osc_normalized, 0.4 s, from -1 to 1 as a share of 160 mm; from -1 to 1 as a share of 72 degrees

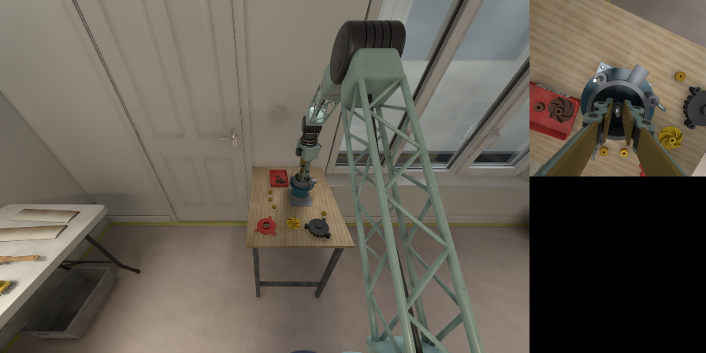R 916 -20 160, 0 0 -100, -97 -26 0, 19. Base. Camera 66 210 830, 79 0 -61, 0 -100 0

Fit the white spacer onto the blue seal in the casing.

[0.000, 0.000, 0.000, 0.000, 0.000, 0.000, 0.64, 0.000, 0.000, 0.000]
